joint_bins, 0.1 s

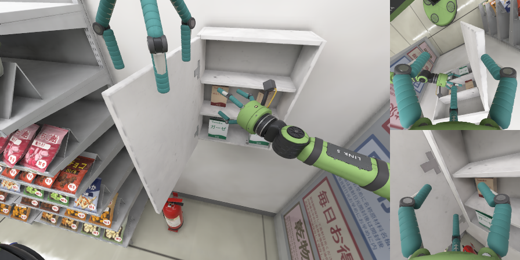R joints 75 43 -83 113 -14 -22 -99, 587 14 138, 69 72 3, 71 -68 19, 95. L joints 159 28 -112 90 -31 106 -122, 330 116 320, 0 0 -100, 0 100 0, 102. Torso joints 945. Camera 131 18 409, 72 16 -68, 21 -98 0

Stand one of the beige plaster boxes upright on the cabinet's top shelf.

120 120 133 127 123 112 133 237 128 128 128 128 128 128 128 255 128
